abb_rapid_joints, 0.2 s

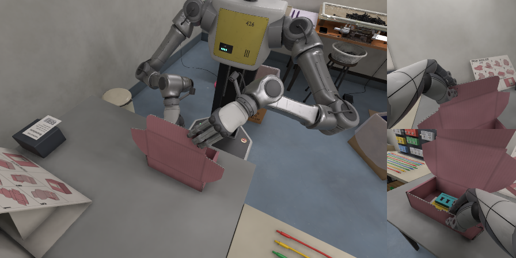R joints 31 32 -43 123 26 -76 68, 585 -40 851, -4 42 -91, 99 12 2, 0, tips 18 45 134, 25 59 135, 6 57 136, -11 55 131. L joints 52 46 -45 115 25 -54 83, 719 60 1068, 34 -57 -74, -91 0 -42, 0, tips 17 -43 134, 28 -57 136, 7 -56 134, -11 -53 132. Torso joints 674. Base. Camera 1051 182 1484, -63 -24 -74, -42 90 6
T_ROB_R: MoveAbsJ [31.0,31.6,-43.0,122.5,26.3,-75.8,67.6], vmax, fine, tool0;
T_ROB_R: g_MoveTo 0.0;
T_ROB_R: Set_thumb [17.6,44.6,133.8];
T_ROB_R: Set_index [24.8,58.8,134.7];
T_ROB_R: Set_middle [5.6,56.7,135.6];
T_ROB_R: Set_ring [-10.8,54.6,131.2];
T_ROB_L: MoveAbsJ [52.4,45.7,-45.2,115.5,24.8,-54.2,83.1], vmax, fine, tool0;
T_ROB_L: g_MoveTo 0.0;
T_ROB_L: Set_thumb [17.3,-42.9,133.7];
T_ROB_L: Set_index [28.3,-57.0,135.6];
T_ROB_L: Set_middle [6.7,-55.7,134.1];
T_ROB_L: Set_ring [-11.0,-53.2,132.0];
Set_torso [673.8];
Set_base [0.0,0.0,0.0];

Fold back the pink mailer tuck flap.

T_ROB_R: MoveAbsJ [31.1,31.6,-43.0,122.5,26.3,-75.9,67.7], vmax, fine, tool0;
T_ROB_R: Set_thumb [20.6,74.6,118.7];
T_ROB_R: Set_index [22.0,43.9,128.3];
T_ROB_R: Set_middle [5.7,46.0,130.5];
T_ROB_R: Set_ring [-10.7,50.5,129.5];
T_ROB_L: MoveAbsJ [46.7,43.7,-44.6,116.6,10.6,-49.2,83.7], vmax, fine, tool0;
T_ROB_L: Set_thumb [21.1,-72.8,119.2];
T_ROB_L: Set_index [21.2,-39.1,127.5];
T_ROB_L: Set_middle [5.7,-50.7,132.1];
T_ROB_L: Set_ring [-10.8,-47.0,129.1];
